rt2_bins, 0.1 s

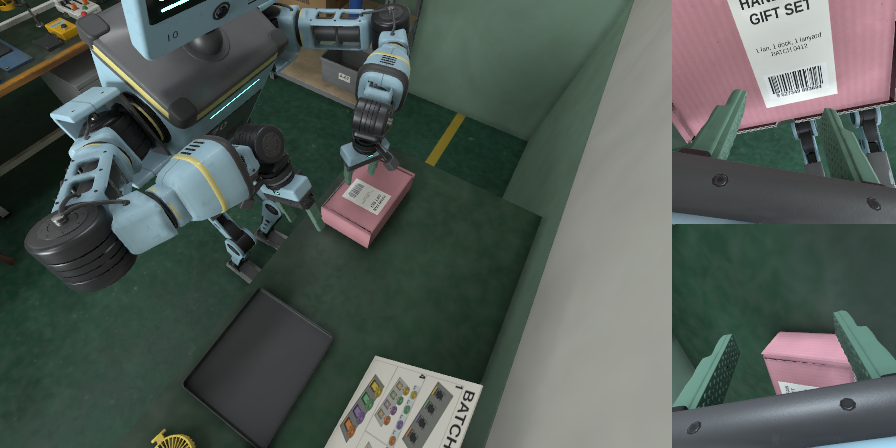R 467 -135 963, 43 0 -90, -90 1 -43, 80. L 483 86 908, -5 3 -100, -48 -88 0, 61. Base. Camera 723 -425 1596, -26 44 -86, 84 55 2

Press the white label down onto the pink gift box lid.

0 128 128 128 128 128 128 69 127 143 139 128 128 128 70 128 128 128
